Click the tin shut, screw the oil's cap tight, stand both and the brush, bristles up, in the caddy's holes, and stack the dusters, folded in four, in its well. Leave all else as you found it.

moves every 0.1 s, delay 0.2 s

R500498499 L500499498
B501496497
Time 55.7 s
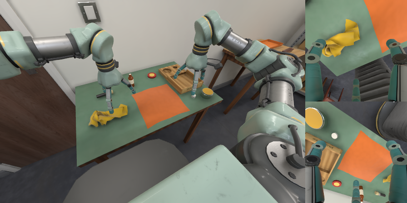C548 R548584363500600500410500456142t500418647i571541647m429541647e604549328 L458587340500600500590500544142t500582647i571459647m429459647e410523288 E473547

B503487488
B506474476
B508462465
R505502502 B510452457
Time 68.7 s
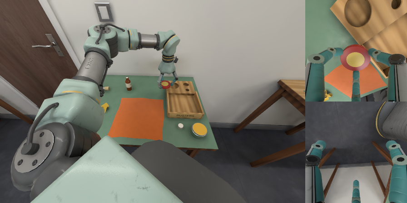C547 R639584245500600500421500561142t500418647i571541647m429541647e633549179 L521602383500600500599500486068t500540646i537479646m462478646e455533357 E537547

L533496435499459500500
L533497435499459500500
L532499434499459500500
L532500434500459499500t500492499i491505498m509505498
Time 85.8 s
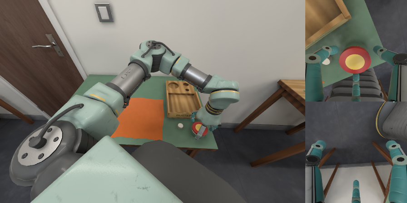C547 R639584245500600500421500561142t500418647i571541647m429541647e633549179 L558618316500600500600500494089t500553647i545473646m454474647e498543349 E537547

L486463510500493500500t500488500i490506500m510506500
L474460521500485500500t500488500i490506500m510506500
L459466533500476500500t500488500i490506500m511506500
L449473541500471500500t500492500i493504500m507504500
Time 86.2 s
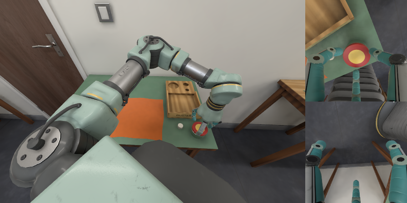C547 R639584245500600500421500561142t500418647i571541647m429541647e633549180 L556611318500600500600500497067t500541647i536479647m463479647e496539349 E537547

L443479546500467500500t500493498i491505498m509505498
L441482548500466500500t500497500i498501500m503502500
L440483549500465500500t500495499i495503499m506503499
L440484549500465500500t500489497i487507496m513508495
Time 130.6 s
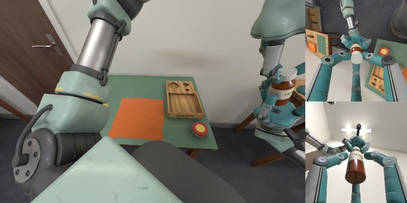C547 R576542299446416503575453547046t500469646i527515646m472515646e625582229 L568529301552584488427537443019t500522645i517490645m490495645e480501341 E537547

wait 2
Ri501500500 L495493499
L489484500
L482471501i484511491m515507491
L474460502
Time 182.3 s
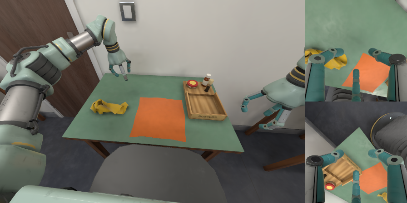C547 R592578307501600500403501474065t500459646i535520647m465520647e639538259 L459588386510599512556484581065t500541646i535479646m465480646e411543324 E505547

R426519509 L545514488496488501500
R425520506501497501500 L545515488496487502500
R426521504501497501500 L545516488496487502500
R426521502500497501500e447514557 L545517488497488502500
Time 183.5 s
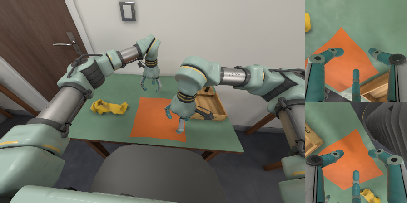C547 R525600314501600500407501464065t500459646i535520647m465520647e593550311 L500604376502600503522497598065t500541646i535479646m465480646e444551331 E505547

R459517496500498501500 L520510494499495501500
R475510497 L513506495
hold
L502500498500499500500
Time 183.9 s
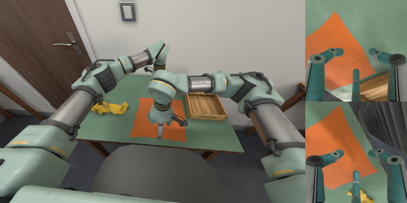C547 R507608313500600500408500461065t500459646i535520647m465520647e576556317 L509609374500600500513500599065t500541646i535479646m465480646e454555331 E505547

hold
L500499499
hold
hold
R501509499 L502508499500501500500
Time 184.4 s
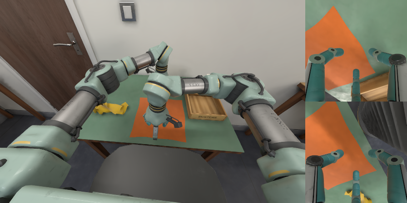C547 R504610312500600500408500461065t500459646i535520647m465520647e573557318 L511610374500600500512500599065t500541646i535479646m465480646e455556330 E505547

R502520499 L505519499
R504531500501501499500 L507530499500502500500
R504536500 L508536498
R503534500501502500500 L506534498
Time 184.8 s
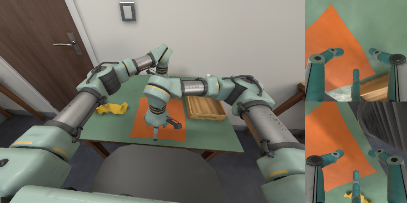C547 R504613312500600500408500461065t500459646i535520647m465520647e573559318 L512613374500600500512500599065t500541646i535479646m465480646e456557330 E505547

R502528499500501500500 L503528498
R501518499 L501518499
hold
hold
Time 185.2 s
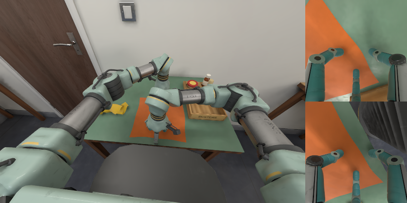C547 R505623313500600500408500462065t500459646i535520647m465520647e574566316 L514624374500600500513500599065t500541646i535479646m465480646e459564329 E505547

hold
hold
Ri501501500 Li497502501m503502501
hold
Lm503502501
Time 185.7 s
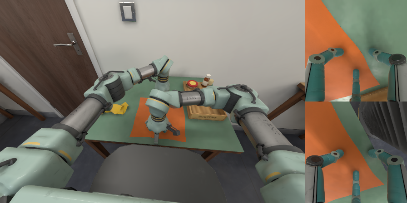C547 R505625313500600500408500462065t500459646i535520646m465520646e575568316 L514625374500600500513500599065t500541646i535479646m465480646e460565329 E505547

Li496502500m504502500
Li496503500m504502500
Li496503500m504503500
Li496503500m504503500
Li496503500m504503500
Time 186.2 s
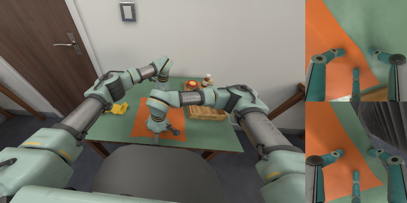C547 R505625313500600500408500462065t500459646i535520646m465520646e575568316 L514625374500600500513500599060t500541646i532481647m469482647e460565329 E505547

Rm499501501 L499501499i496503500m504502500
Ri501501501 Li496503500m504502500
Li496503500m504502500
Li496503500m504502500
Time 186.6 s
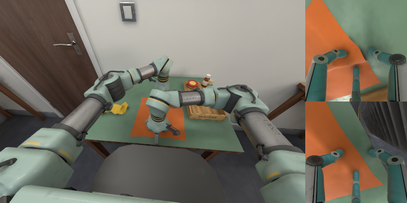C547 R505625313500600500408500462066t500459646i535520646m464520646e575568316 L514625374500600500513500599054t500541646i529483647m473485647e460565329 E505547

Li496503500m504503500
Li496503500m505503499
Rm501501500 Li496503500m505503499
Rt500506501m505498500 Li496504500m505503499
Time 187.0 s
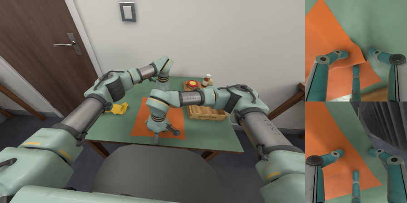C547 R505625313500600500408500462066t500459646i535520647m464520647e575568316 L514625374500600500513500599048t500541646i525485647m478487646e460565329 E505547

Rt500504502m503499501 Li496504499m505503499
Rt500505501m505498500 Li496504499m505503499
Rt500505501m505499500 Li496504499m505503499
Rt500505501i500501500m506498500 Lm505503499
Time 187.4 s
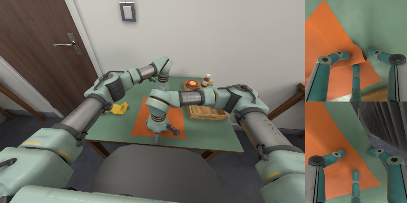C547 R505625313500600500407500462063t500463647i536520647m464519647e575568316 L514625374500600500513500599041t500541646i521486646m483491645e460565329 E505547

Rt500505501 Li496504499m505503498
Rt500506501m505498500 Li496503499m505503498
Rt500507500m505498500 Li496503499m505503498
R499502498t500507500m505497500 Li496503499m505503498
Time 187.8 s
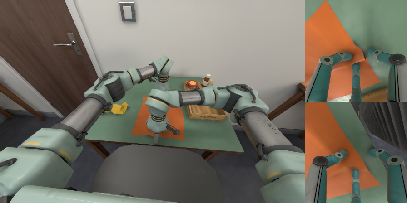C547 R505624313501600501407501462057t500467648i536521647m469517647e574567316 L514625374500600500513500599033t500540646i517490645m489494644e459565329 E505547

Rt500508499m505497500 Li496503499m505503498
Rt500508499m505497499 Li496503499m505503498
Rt500508499m506497499 Li495502499m505502498
Rt500508499m506497499 Li495502499m505502498
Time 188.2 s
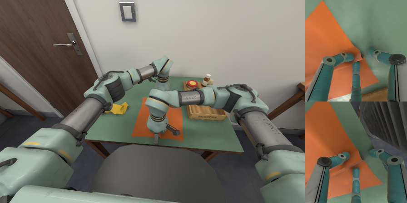C547 R505624313501600501408501462048t500475648i536522647m474514647e574567317 L514625374500600500513500599025t500540646i513493644m495497642e459565329 E505547

Rt500508498m505497499 Li495502498m505502497
Rt500508498m505497499 Li494503497
Rt500508497m505497498 Lm506502497
Rt500508498m505497499 Lm506502497
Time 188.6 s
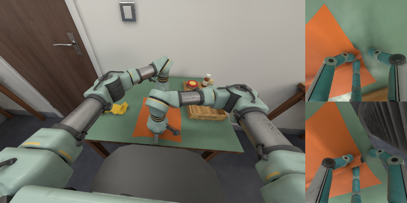C547 R505625313500600500408501462037t500485647i536521647m481511646e574567316 L514625374500600500513500599022t500540646i511494645m496498642e459565329 E505547

Rt500508498m505497499
Rt500507498m505498499
R500500499t500507497m505497499
R500499499m505497498 L499498498
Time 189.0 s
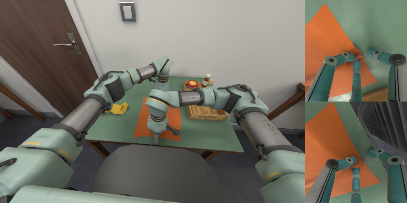C547 R505625313500600500408500462026t500495644i535521647m486508645e574568316 L514625374500600500513500599022t500540646i511496644m496500641e459565329 E505547

Rm505496498
R499498499m506496497
L499497499
R499493499 L500492499
R500487499 L500486499
R500482499 L500482499
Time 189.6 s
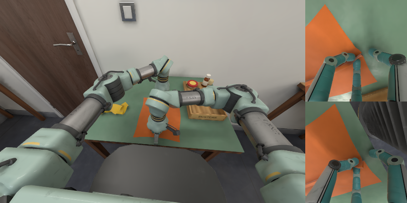C547 R505625313500600500408500462022t500498643i536521647m488508645e574567316 L514625374500600500513500599022t500541646i511496644m496500641e459565329 E505547

R500481498 L500481498
R500485498 L499485499
hold
hold
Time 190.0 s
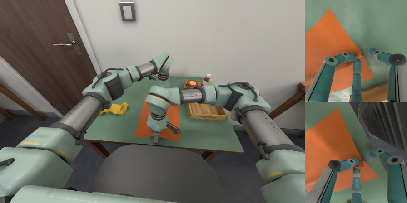C547 R505621313500600500408500462022t500499643i536522647m488508645e574565317 L514621374500600500513500599022t500541646i511496644m496500641e459562329 E505547

hold
hold
hold
hold
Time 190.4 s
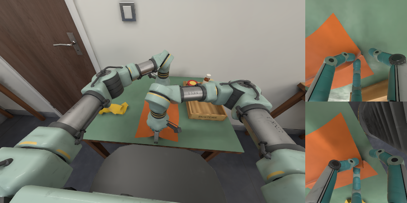C547 R505619313500600500408500462022t500499643i536522647m488508645e574563317 L514619374500600500513500599022t500541646i511496644m496500641e459561329 E505547

R503488499500500499500 L501488498500500499500
R506477499500499498500 L503476498500499498500
R511462499500498497500 L505461497500498497500
R515453498500497496500 L508451497500498496500
R521447498500497495500 L514445496500498495500
R526445497499498495500m505495497 L521444496499498495500
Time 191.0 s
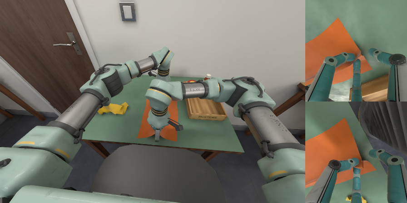C548 R507613312502600500408502461022t500499643i536522647m488508645e575559317 L514613374502600500513500599022t500541646i511496644m496500641e458558330 E505547

R533446497499498494500 L530446495499498494500
R537451496499499494500 L536451495499498494500
R541468496499499491500 L539470495499498491500e532491491
R537489495499499488500 L535491495499499488500
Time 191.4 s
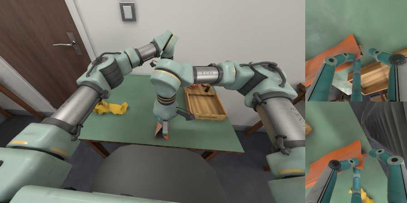C547 R514597312507600500409506459022t500499642i536522647m488509645e579545316 L520597373507600499510500599022t500541646i511496644m496500641e462548330 E505547

R516510497499499488500 L513514497499500489500
R490525500499500490500 L488526500500500491500
R468532502499500493500 L466532502500500493500
R456534503499500495500 L455534502
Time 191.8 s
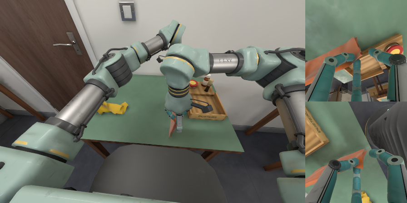C547 R525590311517599499411515457022t500499642i536522647m488509645e584536314 L531591372517599498509500600022t500541646i511496644m496500641e468546328 E505547

R452534502500500496500 L452533502499500496500
R452534502500500497500 L452533502500500496500
R452534502501500497500 L452533502
R452534503501500497500 L452534502500500497500
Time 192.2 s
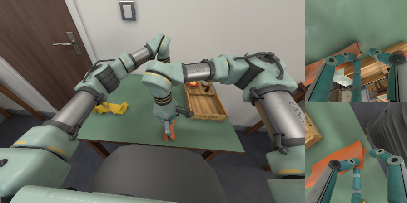C548 R515601312524597498412520457022t500499642i536522647m488509645e571541318 L521601373523597498509500600022t500541646i511496644m496500641e453557330 E505547

R453534503500500497500 L453533502499500497500
R454532502500500497500 L455532502499500497500
R461528502 L461527502499500497500
R469521501t500503498 L470522501500500498500
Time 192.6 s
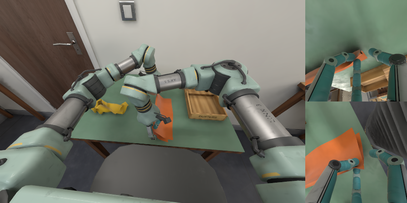C547 R501611313527596498413524457022t500499642i536522647m488509645e554548320 L506612374527596498509500600022t500541646i511496644m496500641e438566329 E505547

R481513500 L481513500
R491506499501500500500
hold
R500500499
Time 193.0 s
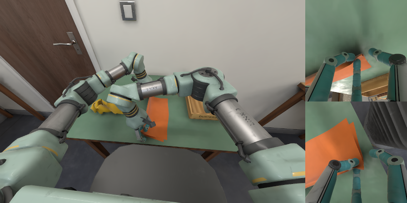C547 R490619314530595497413526457022t500500642i536522647m488509645e542553319 L496620375529596497509500600022t500541646i511496644m496500641e429572327 E505547

L500499499
hold
hold
hold
hold
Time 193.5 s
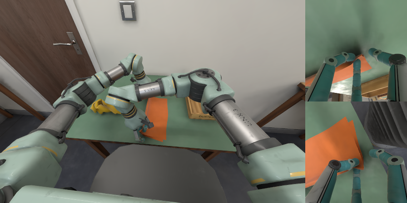C547 R489620314530595498413526458022t500500642i536522647m488509646e541554319 L494620375529596497509500600022t500541646i511496644m496500641e428572327 E505547

R502499499 L502498499
hold
hold
hold
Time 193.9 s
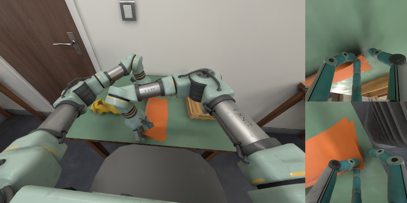C547 R489620314530595498413526458022t500500642i536522647m488509646e541554319 L495620375529596497509500600022t500541646i511496644m496500641e428572327 E505547

hold
hold
hold
hold
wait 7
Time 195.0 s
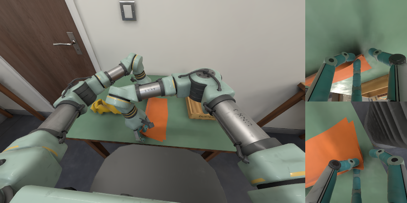C547 R489620314530595498413526458022t500500641i536522647m488509646e541554319 L495620375529596497509500600022t500541646i511496644m496500641e429572327 E505547

hold
Rt500479505i486491500m490504501 Lt500493500i518487502m480486505
Rt500463505i493495500m480510501 Lt500496500i527481502m463475504
Rt500456503i498498500m475513501 Li526483502
Rt500477500i504502499m485508500 Li511493500m483490501
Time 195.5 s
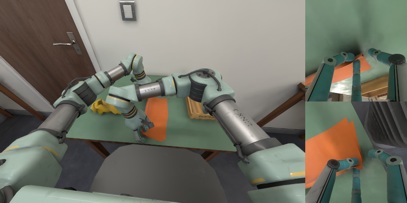C547 R489620314530595498413526458026t500491644i531518647m485509645e541554319 L495620375529596497509500600030t500538646i517491645m490495644e429572327 E505547

Rt500495500m495503500 Li500501500m498500500
Lm504503500
hold
Rt500502500 Lm502501500
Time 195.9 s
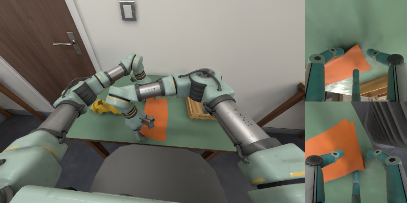C547 R489620314530595498413526458060t500460646i532518647m467519646e541554319 L495620375529596497509500600061t500537646i534480646m465480646e429572327 E505547

Rt500501500
hold
R501495499 L500497498
R501484499 L500492498
R503473502499496501500 L500486498
R509468507499486503500 L500481497500501500500
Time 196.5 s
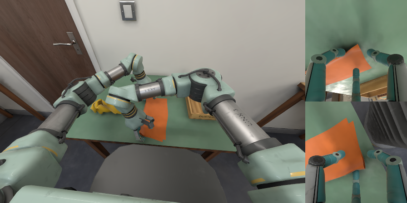C547 R489620314530595498413526457058t500463647i532519646m467519647e541554319 L495620375529596497509500600058t500537646i532482646m468481646e429572327 E505547

R517470513497476505500 L500480493501502501500
R523478518497468506500 L499479487501506502500e497491501
R526487522496463507500e539485501 L498480481502509504500
R527493523496461507500e543491500 L497483475502512505500
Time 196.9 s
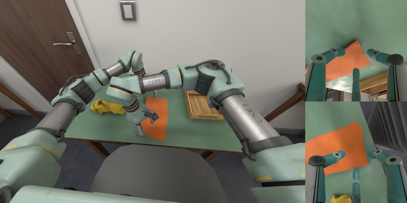C547 R492611317527596500420522444058t500463647i532519646m467519647e544547320 L494615374529596497510500599058t500537646i532482646m468481646e428569327 E505547

R527496523496461507500e545496499 L495486471503513506500
R527497523496461508500 L494490467503515507500
R527498523496461508500 L494494464504517507500
R528501523496460508500 L494499463504517507500
